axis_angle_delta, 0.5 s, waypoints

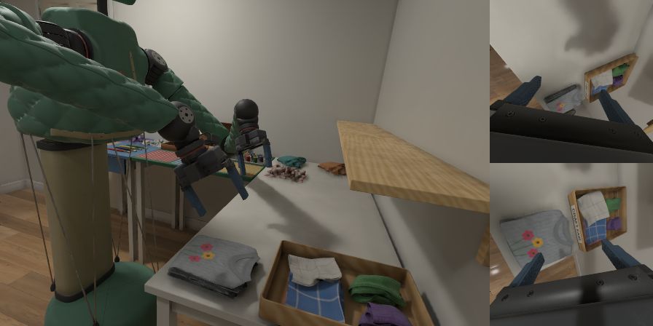R 720 -331 969, 53 11 -84, 85 1 53, 110. L 712 -28 976, 35 -35 -87, 82 -34 46, 110. Base. Camera 931 -849 1213, -29 92 -25, 94 32 8

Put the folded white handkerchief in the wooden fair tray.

right position: -2.8 0.3 1.5; rotation: -0.59 -0.38 -0.71 0.5
left position: -2.7 2.4 0.9; rotation: 0.39 -0.47 0.79 1.4
